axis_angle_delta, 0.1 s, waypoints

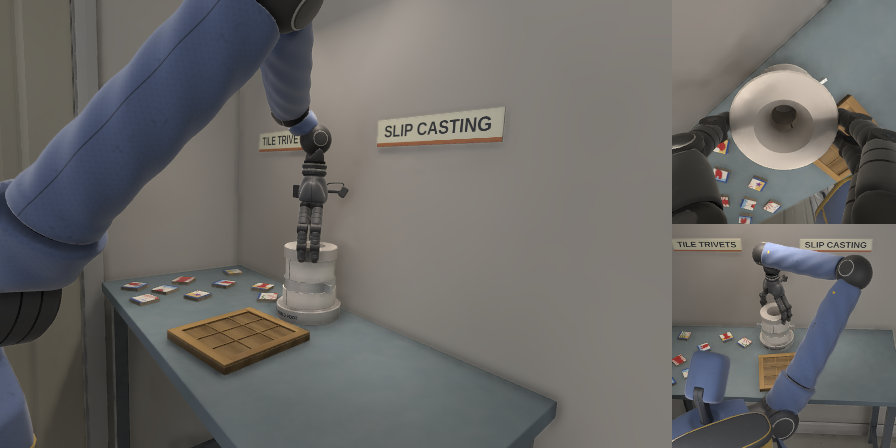R 623 -463 170, 0 0 -100, -94 -33 0, 125, tips 0 -75 177, 15 72 178, -15 73 179. Base. Camera -226 -849 344, 93 35 -12, 36 -93 5

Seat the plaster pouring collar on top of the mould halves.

position: 0.0 0.0 0.0; rotation: -0.14 0.02 -0.99 0.5; gripper: 12.6; thumb: 0.0 -0.1 0.0; index: 0.0 0.1 0.0; middle: 0.0 0.1 0.0
base: 0.0 0.0 0.0
